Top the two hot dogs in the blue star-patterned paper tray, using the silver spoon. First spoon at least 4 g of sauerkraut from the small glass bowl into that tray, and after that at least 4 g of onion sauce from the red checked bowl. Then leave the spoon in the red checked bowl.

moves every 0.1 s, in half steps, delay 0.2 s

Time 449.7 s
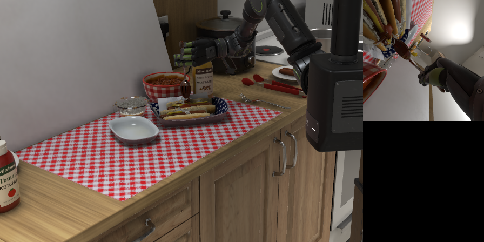C522 R494637724406513533467497406000t516550611i527556611m504549613r488548555l474545551e559580676

hold
hold
hold
hold
hold
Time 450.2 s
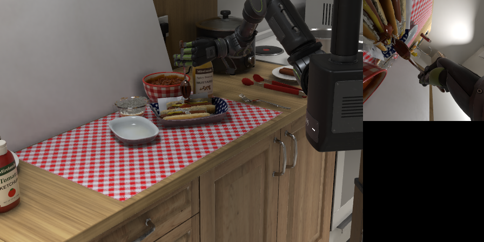C522 R494637724406513533467497406000t516549611i527556611m504549613r488548555l474545551e559580676

hold
hold
hold
hold
hold
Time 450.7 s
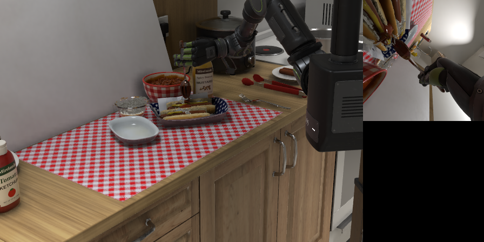C522 R494637724406513533467497406000t516549611i527556611m504549613r488548555l474545551e559580676

hold
hold
hold
hold
Rt502518492i496489496
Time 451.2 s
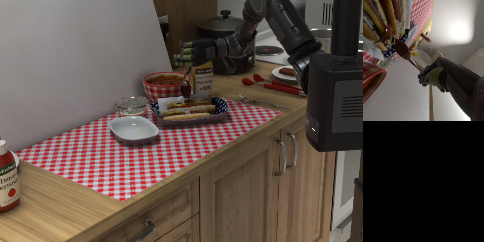C522 R494637724406513533467497406000t516549611i527556611m504549613r488548555l474545551e559580676

R491488502502504496500
R471464512505514486500
R450444521508522478500
R437442526514526476500
R433454531517528477500e464494450
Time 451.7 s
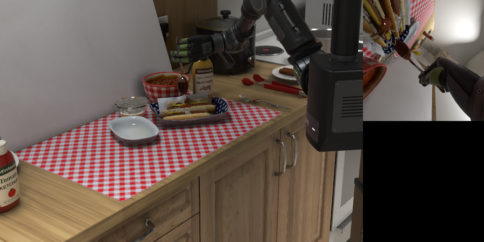C522 R490633726409517538461501408000t516549611i525556611m504549613r488548555l474545551e558578673

R433476534521526481500e458508462
R434494536526524485500e456518473
R435502533529524488500e457522477
R438506531530524490500e458526479
R444510528531522491500e461530485
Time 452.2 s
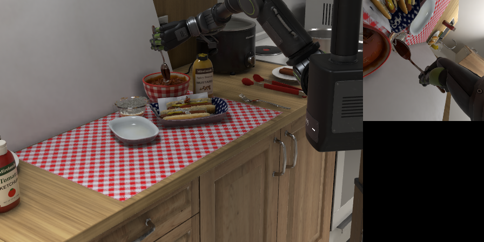C522 R473626735424523561444525421000t516549611i525556611m504549613r488548555l474545551e549577663

R455518527527518492500e467532493
R479532519e478526504
R502540509
R512540503503500500500
R514534502
